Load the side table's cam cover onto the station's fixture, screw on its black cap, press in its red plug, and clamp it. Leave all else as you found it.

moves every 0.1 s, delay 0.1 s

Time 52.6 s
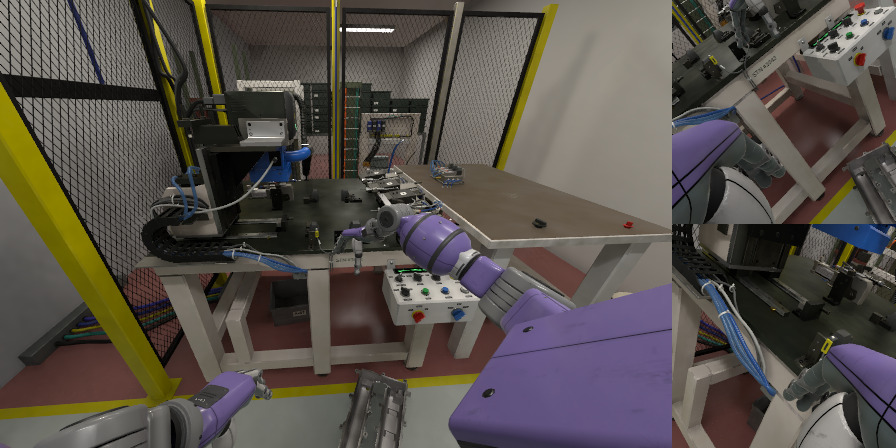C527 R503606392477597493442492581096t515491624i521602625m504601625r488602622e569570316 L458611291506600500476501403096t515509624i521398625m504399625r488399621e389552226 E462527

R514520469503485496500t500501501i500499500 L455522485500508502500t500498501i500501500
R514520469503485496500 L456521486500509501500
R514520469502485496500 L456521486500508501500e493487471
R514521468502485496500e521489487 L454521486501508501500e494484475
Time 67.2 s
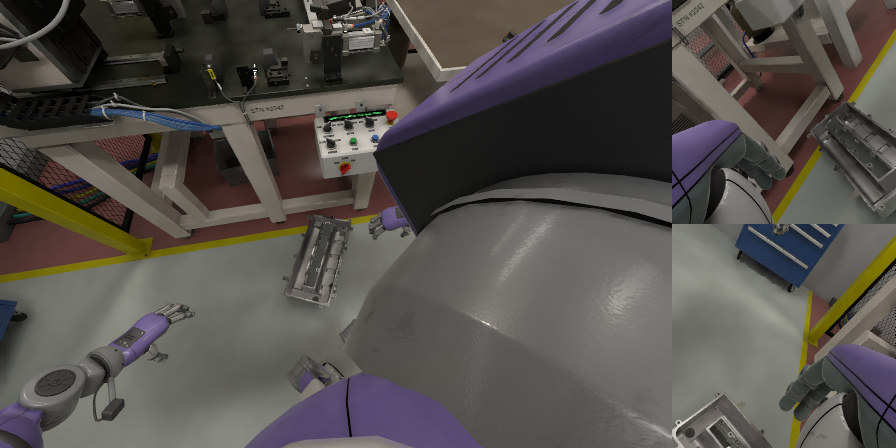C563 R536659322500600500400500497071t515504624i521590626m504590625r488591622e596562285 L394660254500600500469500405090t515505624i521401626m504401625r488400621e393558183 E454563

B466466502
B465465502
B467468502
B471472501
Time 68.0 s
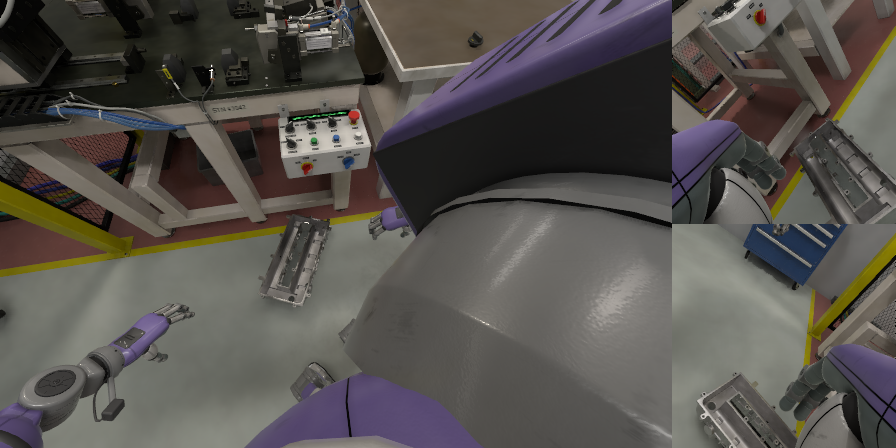C563 R535659322499600500400499497071t515504624i521590626m504590625r488591622e595563285 L394660254500600500469500405090t515505624i521401626m504401625r488400621e393558183 E454563

B502496500
B504490500
B505483500
B506477501
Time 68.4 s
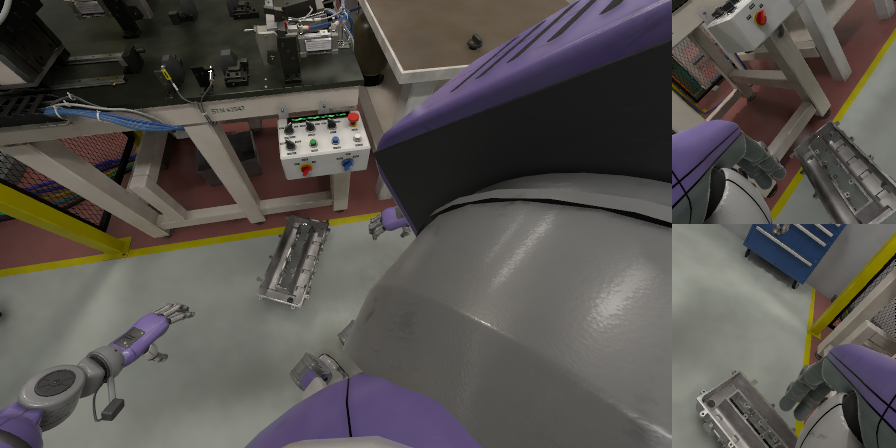C563 R536658323500600500400500497071t515504624i521590626m504590625r488591622e597563285 L394660254500600500469500405090t515505624i521401626m504401625r488400621e395558183 E454563

B507472501
B509468501
B510466500
B510464500
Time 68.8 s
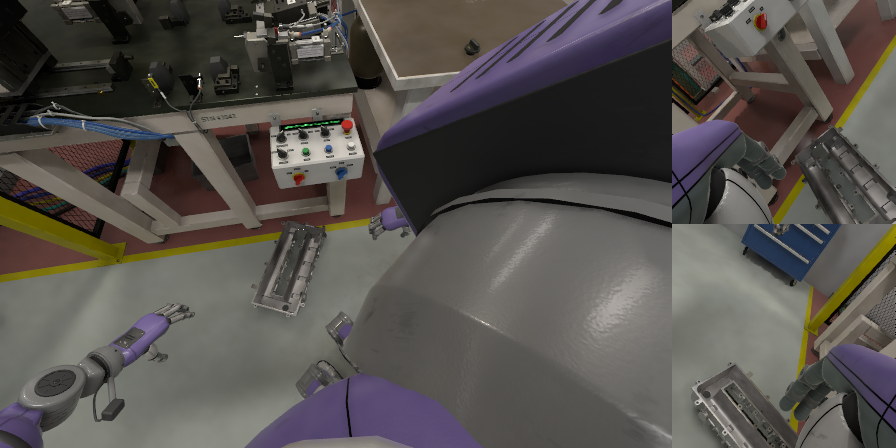C563 R536659322499600500400499497071t515504624i521590626m504590625r488591622e596563283 L394660254500600500469500405090t515505624i521401626m504401625r488400621e394558182 E454563

B510464501
B511463501
B511465501
B510467500
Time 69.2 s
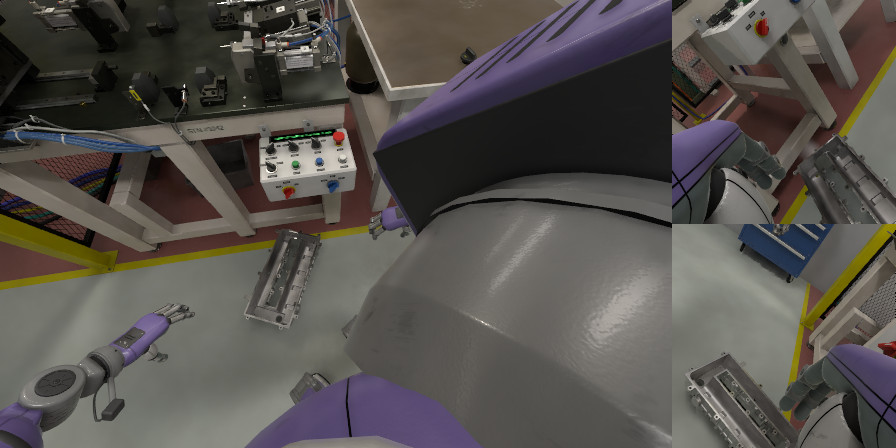C563 R536659322499600500400499497071t515504624i521590626m504590625r488591622e596563283 L394660254500600500469500405090t515505624i521401626m504401625r488400621e393558181 E454563

B508470501
B507475501
B506480500
B504486500
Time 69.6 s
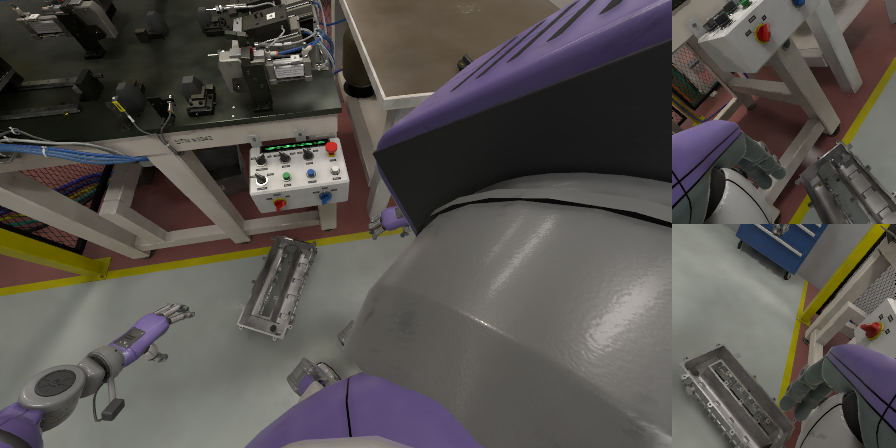C563 R536659322499600500400499497071t515504624i521590626m504590625r488591622e596562284 L394660254500600500469500405090t515505624i521401626m504401625r488400621e393558182 E454563

B503491500
hold
hold
hold
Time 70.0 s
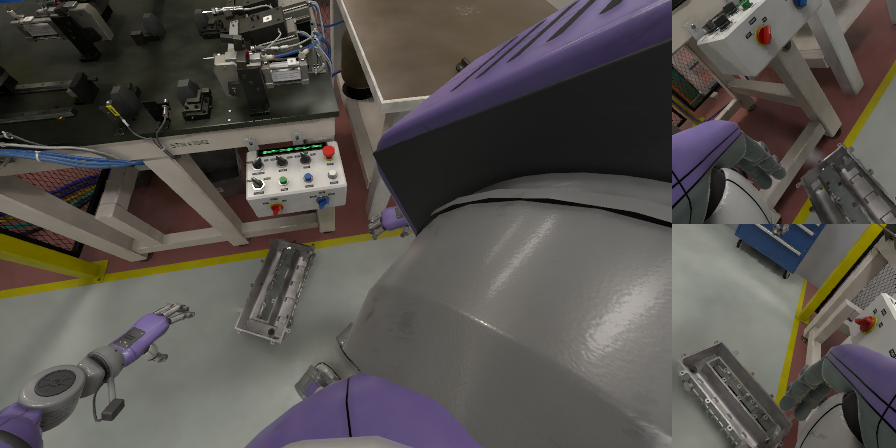C563 R536659322499600500400499497071t515504624i521590626m504590625r488591622e597563285 L394660254500600500469500405090t515505624i521401626m504401625r488400621e394558183 E454563

hold
hold
hold
E511492
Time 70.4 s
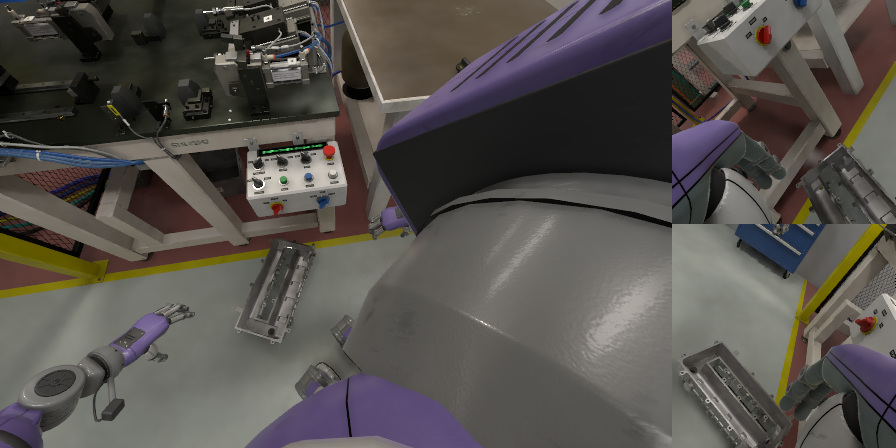C563 R536659322499600500400499497071t515504624i521590626m504590625r488591622e597563285 L394660254500600500469500405090t515505624i521401626m504401625r488400621e394558183 E454563

E537475
E572451
E604429
E624415
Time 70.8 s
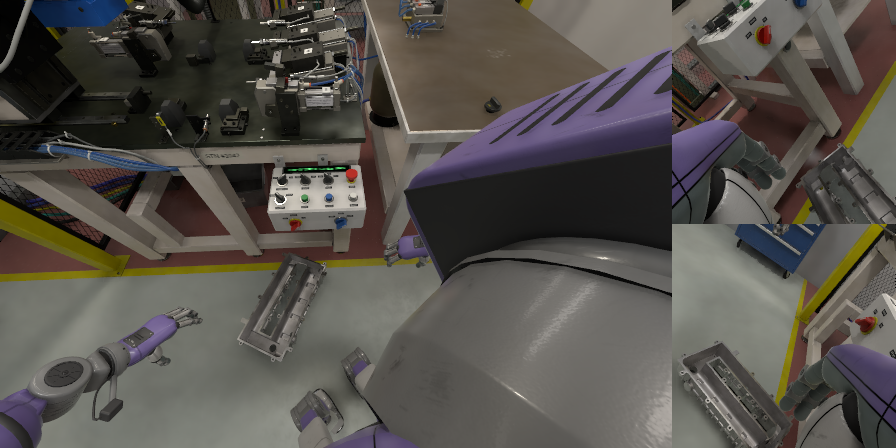C556 R550661312499600500401499514071t515504624i521590626m504590625r488591622e604564265 L399662269500600500453500412090t515505624i521401626m504401625r488400621e387560199 E464556

E628412
E613422
E581444
hold
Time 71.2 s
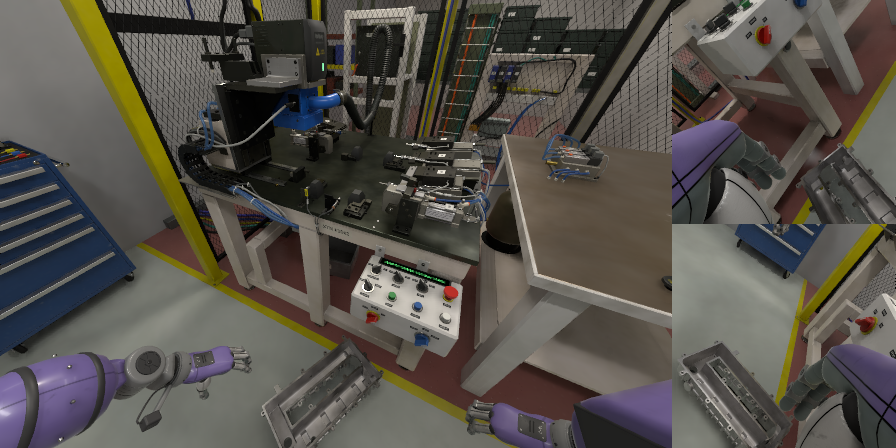C536 R582668270500600500421499561071t515504624i521590626m504590625r488591622e606572203 L429669307500600500416500446090t515505624i521401626m504401625r488400621e385567252 E494536

hold
hold
hold
hold
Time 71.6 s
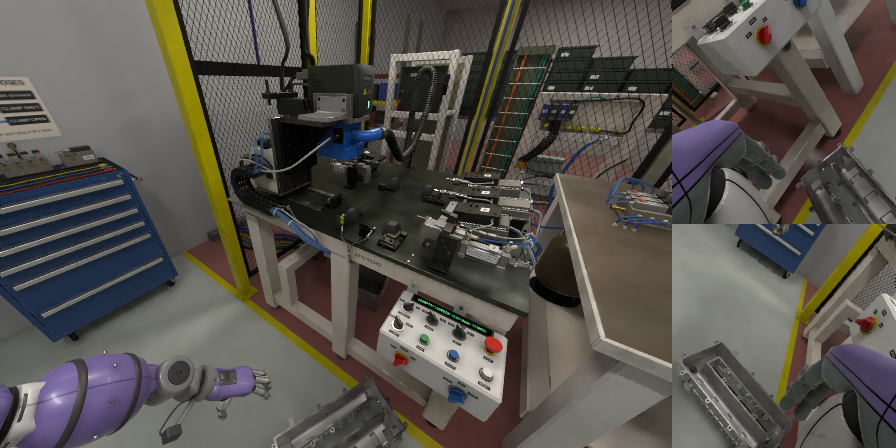C531 R586669260500600500428499569071t515504624i521590626m504590625r488591622e603573190 L438671313500600500410500456090t515505624i521401626m504401625r488400621e388569263 E500532

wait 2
R500501500 L500501500
R500503499 L500504499
R500507498499500500500e496508498 L500508498499500500500e498512496
R500511498e495513498 L500512498e495518494
R500514498e496516498 L499516497e494521495
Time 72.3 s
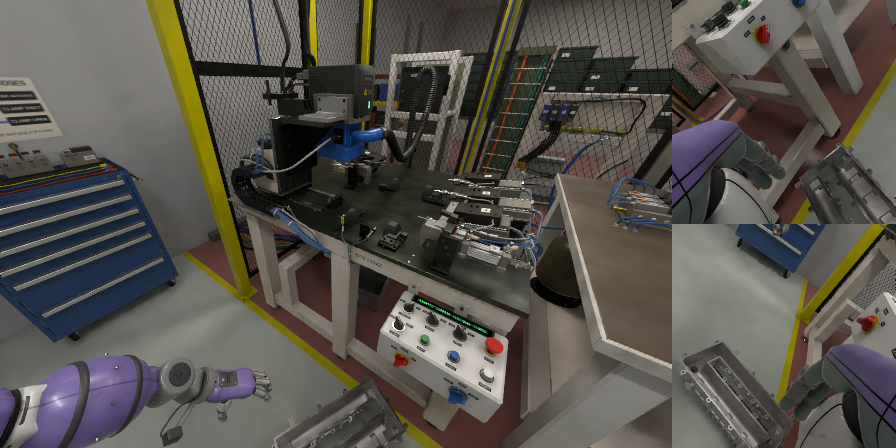C531 R586670259500600500428500569071t515504624i521590626m504590625r488591622e602574189 L439672313500600499410500456090t515505624i521401626m504401625r488400621e388570262 E500532

R500515500e496517499 L500515500e495520497
R500519500500500500500e496520499 L500519500500500500500e495523497
R500522500e496523500 L500522501e496527497
R500524500e495525500 L499524500e497529497
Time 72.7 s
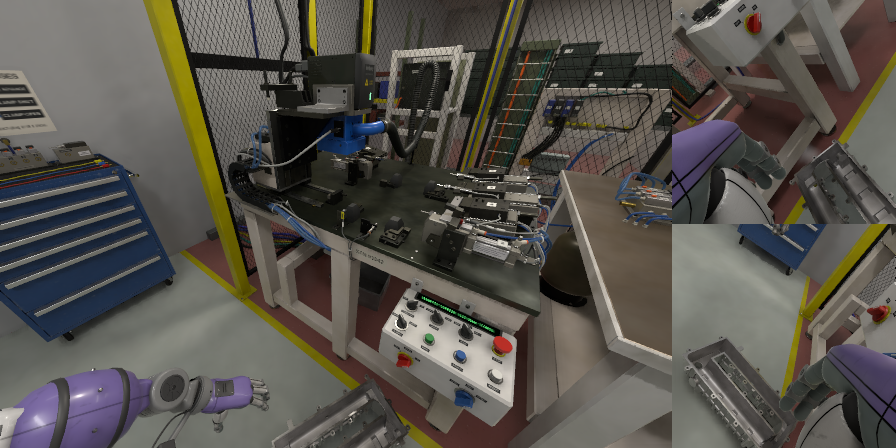C531 R586669254500600499428500569071t515504624i521590626m504590625r488591622e600573184 L439671307500600499410499456090t515505624i521401626m504401625r488400621e386571256 E500532

R500527500e494527501 L500526500e499530497
R500525501e495526501 L500525500e499528498
R500521501e497522500 L500521501e498524498
R500521501e497522500 L500521501e498524498
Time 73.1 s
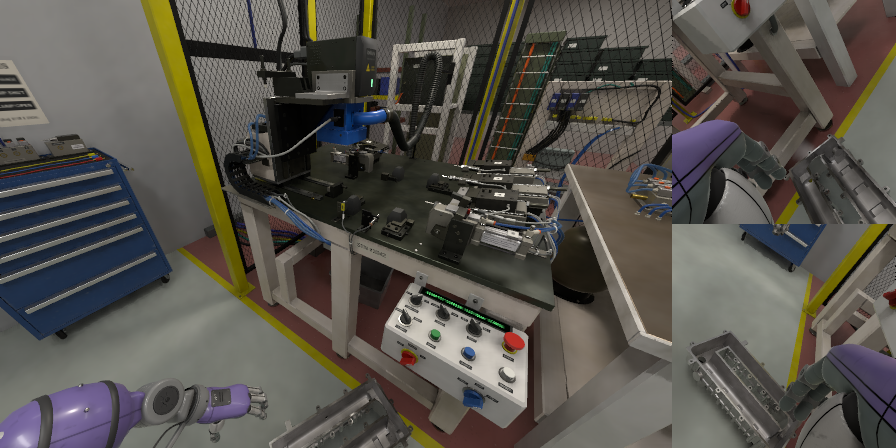C531 R586669250500600499428500569071t515504624i521590626m504590625r488591622e598573181 L439671303500600498410499456090t515505624i521401626m504401625r488400621e385573251 E500532

R500521500e497522500 L500521501e499524498
R500520500e498520500 L500520500e498522499
R500520501e498520500 L500520500e498522499
R500522501e497522500 L500521501e499524498
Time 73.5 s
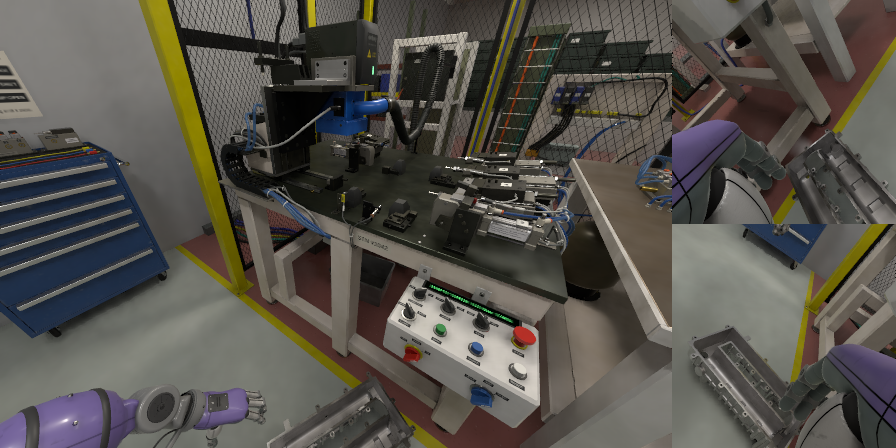C531 R586668247500600499428500569071t515504624i521590626m504590625r488591622e597573178 L438670301500600499410499456090t515505624i521401626m504401625r488400621e384573248 E500532

R500522501e497522500 L500522501e500524498
R500521500e497521500 L500521501e499522499
R500522500e497522500 L500522500e499523499
R500522500e497522501 L500522500e500523498
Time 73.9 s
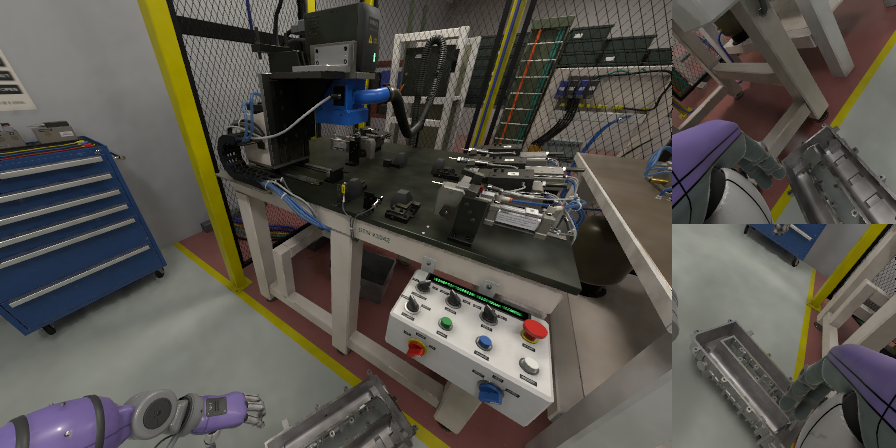C531 R586668245500600499428500569071t515504624i521590626m504590625r488591622e595573176 L438670299500600498410499456090t515505624i521401626m504401625r488400621e384574245 E500532

R500522500e497521501 L500522500e500523498
R500521500e497521501 L500521500e500522499
R500520501e497520501 L500520500e499522499
R500522501e497521501 L500522500e500523499
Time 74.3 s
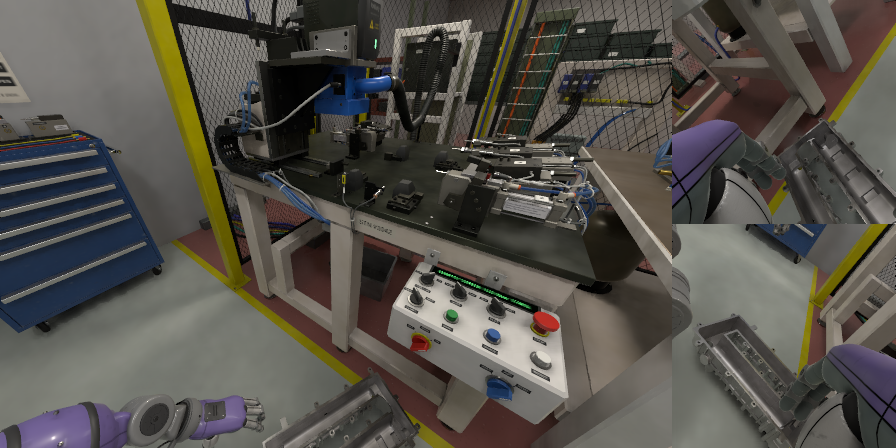C531 R586668243500600499428500569071t515504624i521590626m504590625r488591622e594573175 L438670297500600499410499456090t515505624i521401626m504401625r488400621e384575243 E500532

R500523500e497521501 L500523500e500523499
R500521500e497520501 L500521501e500522499
R500520500e498519501 L500520501e499521499
R500522500e497521501 L500522500e499522500
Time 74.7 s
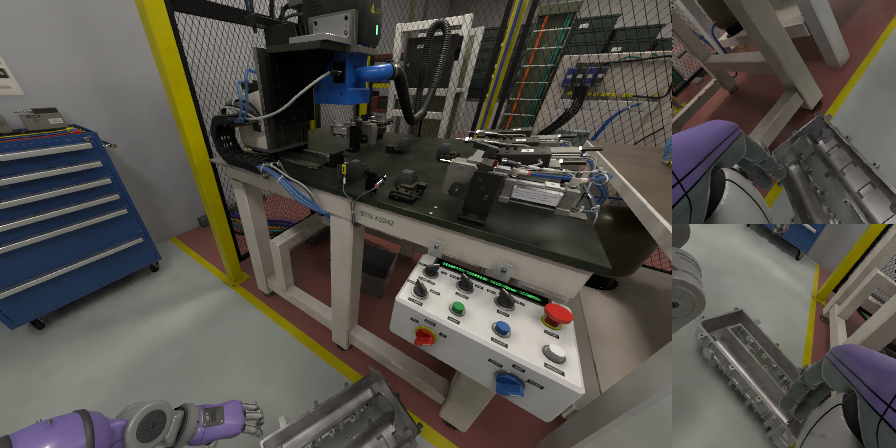C531 R586669241500600499428500569071t515504624i521590626m504590625r488591622e593573173 L438671295500600499410499456090t515505624i521401626m504401625r488400621e384575240 E500532

R500521500e497521501 L500521500e499522500
R500521500e497521501 L500521500e499522499
R500521501e497521502 L500522500e499522500
R500521501e497520502 L500521500e498521500
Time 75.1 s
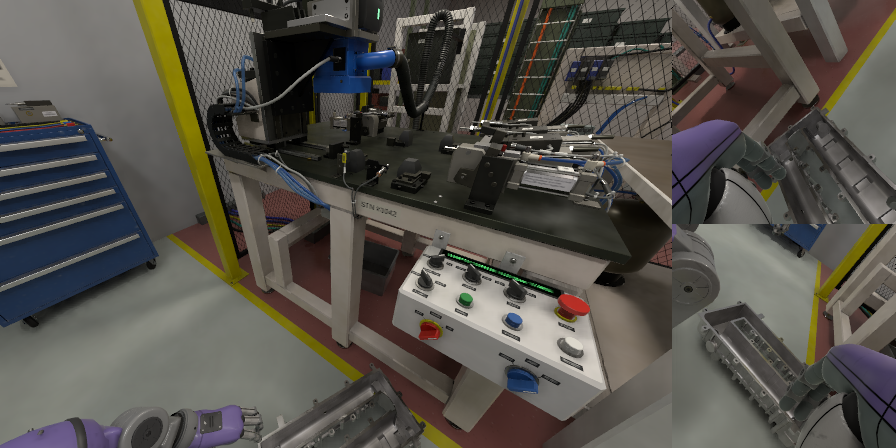C531 R586668239500600499428500569071t515504624i521590626m504590625r488591622e592573171 L439670292500600499410499456090t515505624i521401626m504401625r488400621e384576238 E500532

R500521500e497520501 L500521500e498522500
R499522500e497521501 L500522500e498522500
R500522500e497521501 L500522500e498523500
R500523500e497522502 L500523500e498524500
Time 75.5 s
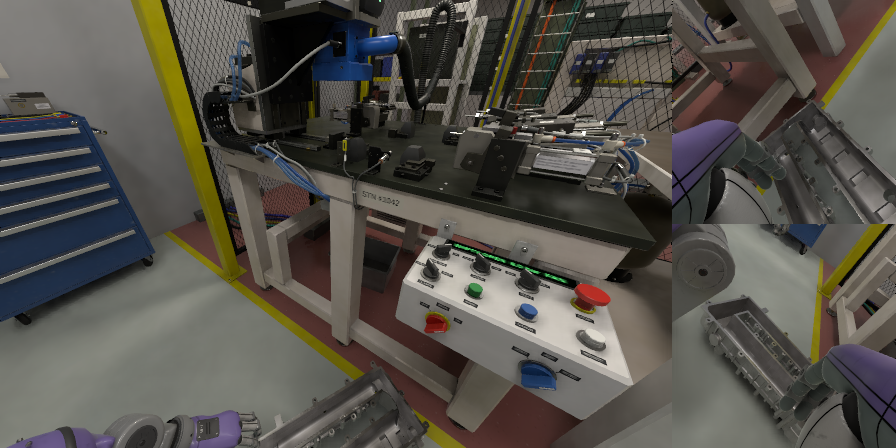C531 R586668236500600499428500569071t515504624i521590626m504590625r488591622e591572169 L438670290500600499410499456090t515505624i521401626m504401625r488400621e383575235 E500532

R500523500e496523502 L500523501e498524500
R500521501e496521501 L500521501e497522501
R500521500e496521501 L500521500e497522501
R500522500e496522501 L500522500e497523500
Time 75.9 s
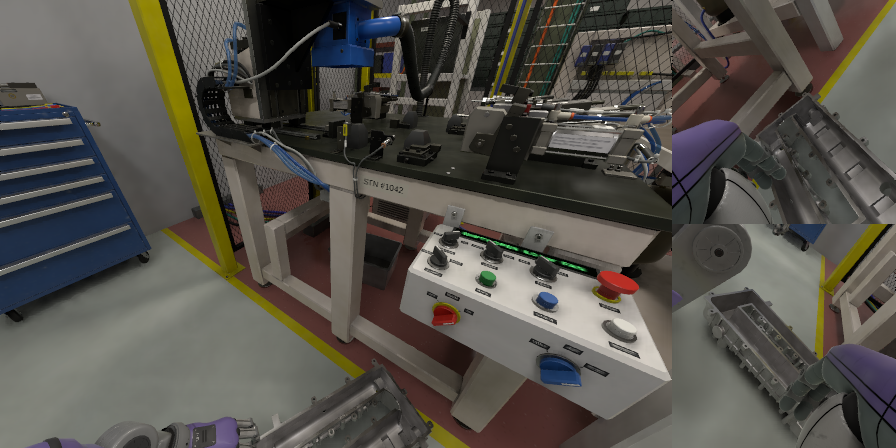C531 R586667233500600499428500569071t515504624i521590626m504590625r488591622e589570167 L438668287500600499410499456090t515505624i521401626m504401625r488400621e382575232 E500532

R500522501501500500500e496522502 L500522500e497523500
R500522501e496522502 L500521501501500500500e497522500
R500521500e495522501 L500521500e497522500
R500517500e496519500 L500517501e496519500
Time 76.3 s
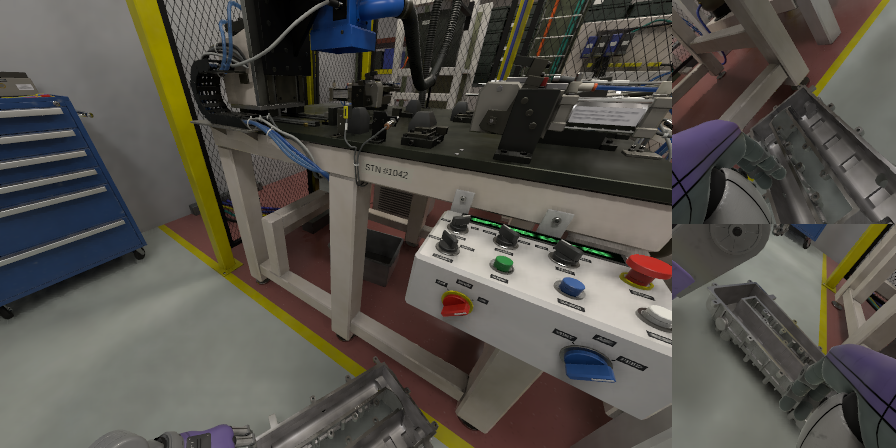C531 R586665229500600500428500569071t515504624i521590626m504590625r488591622e588569164 L438667283500600499410500456090t515505624i521401626m504401625r488400621e381573228 E500532

R500516500e496517500 L500515500e496518501
R500511500e496513500 L500510501e497513500
R500508500e496510500 L500508500e500510499
R500505500e497507500 L500505500e501506498
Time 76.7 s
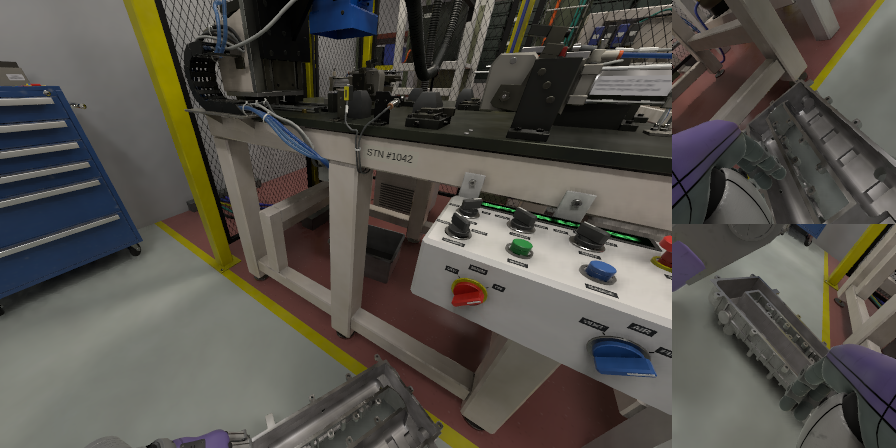C531 R586662226500600500428500569071t515504624i521590626m504590625r488591622e586566160 L438663280500600500410500456090t515505624i521401626m504401625r488400621e380571225 E500532

hold
hold
hold
R500502500 L500502500
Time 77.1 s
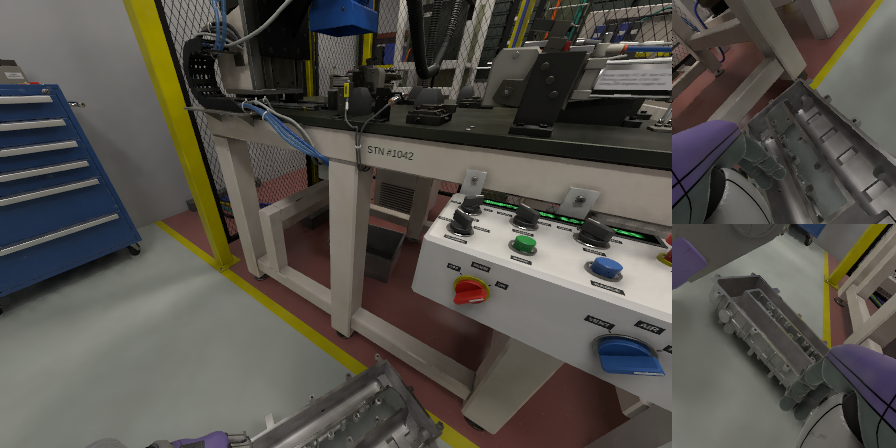C531 R586662226500600500428500569071t515504624i521590626m504590625r488591622e585567160 L438663280500600500410500456090t515505624i521401626m504401625r488400621e380571225 E500532

R500508500e495510500 L500508500e501511496
R500516500e492519501 L500516500e502521495
R500522500e491525502 L500524499e503527495
R500526500e492527504 L500527501e504528496
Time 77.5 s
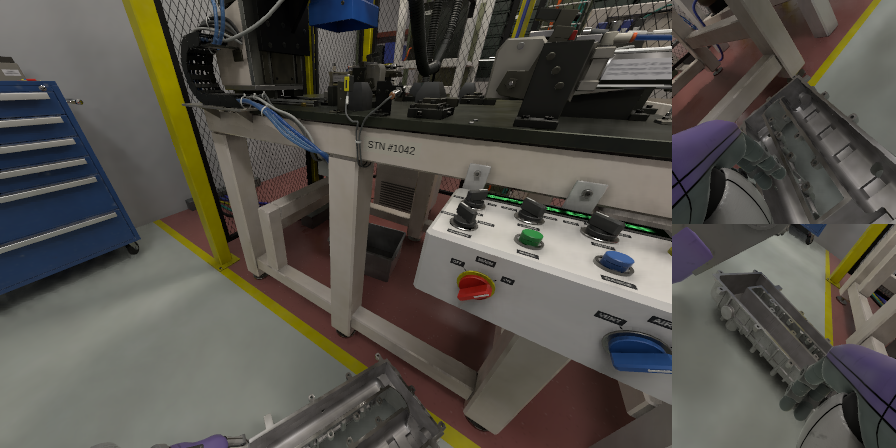C531 R586662225500600500428500569071t515504624i521590626m504590625r488591622e583566159 L438664278500600499410500456090t515505624i521401626m504401625r488400621e380571222 E500532

R500524501e494524504 L500524501e503525498
R500522501e494522503 L500520501e502521498
R500519501e495519503 L500518500e501519498
R500517500e495517502 L500517500e502518497
